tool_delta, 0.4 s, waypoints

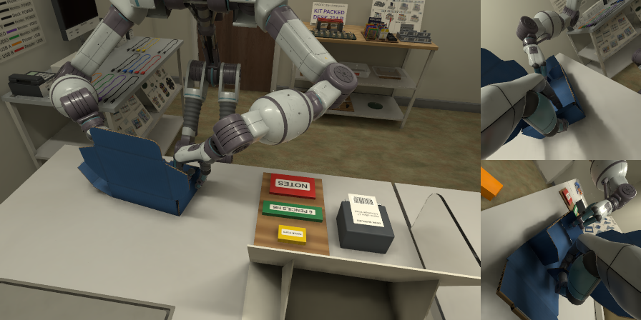R -362 642 721, -7 89 -44, 98 -2 -19, 0, tips 24 46 133, 28 64 135, 9 55 78. L -131 628 708, -9 100 1, 96 9 -27, 13, tips 21 -37 153, 22 -85 155, 8 -55 93. Base. Camera 681, 2 61 79, 100 -3 0

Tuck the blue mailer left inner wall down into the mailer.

R501500503502501500501t503520489i505480484m500500500 L500501509500501500487t503474491i505529491m500500496 B500500501
